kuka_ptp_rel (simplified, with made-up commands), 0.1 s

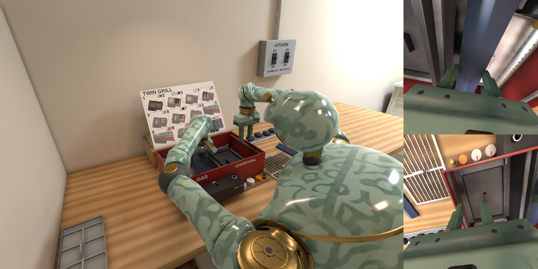R joints 135 57 -98 110 155 -124 117, 477 -274 176, 0 1 -100, 34 94 1, 34. L joints 107 -4 -78 65 112 -111 83, 603 -82 91, 23 -9 -97, 35 94 -1, 55. Torso joints 193. Base. Camera 33 473 606, 63 -65 -43, -73 -68 -4

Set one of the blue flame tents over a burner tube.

L: PTP_REL {A1 -0.03, A2 -0.16, A3 0.02, A4 -0.40, A5 -0.12, A6 0.06, A7 -0.18}
L: GRIP(70.5)
